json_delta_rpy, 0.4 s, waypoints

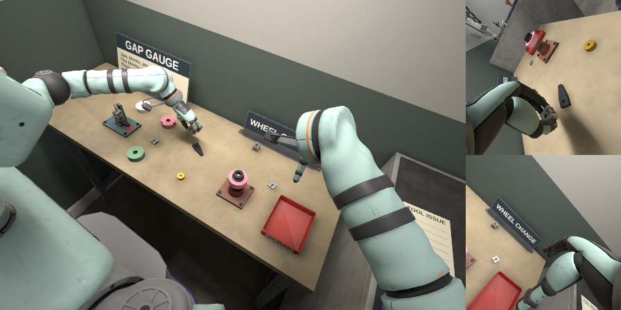R 485 -280 1094, 0 0 -100, 100 0 0, 81, tips 13 -10 103, 18 89 104, 3 90 105. L 562 131 885, 19 1 -98, -5 100 0, 19, tips 13 -25 104, 17 -56 105, 3 -56 105. Base. Camera 111 -298 1507, 55 30 -78, 56 -83 8

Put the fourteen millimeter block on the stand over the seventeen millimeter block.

{"right": {"position": {"x": 0.0, "y": 0.5, "z": 0.1}, "rotation": {"roll": -0.1, "pitch": 0.0, "yaw": 0.0}}, "left": {"position": {"x": -35.1, "y": 90.6, "z": 19.1}, "rotation": {"roll": -0.1, "pitch": 0.4, "yaw": -0.8}, "grip": 0.05, "thumb": {"thumb_x": 0.0, "thumb_y": -14.0, "thumb_z": -4.0}, "index": {"index_x": -0.2, "index_y": 9.1, "index_z": -2.4}, "middle": {"middle_x": 0.2, "middle_y": 5.2, "middle_z": -1.7}}, "base": {"forward": 0.0, "left": -0.1, "turn_left": 0.0}}
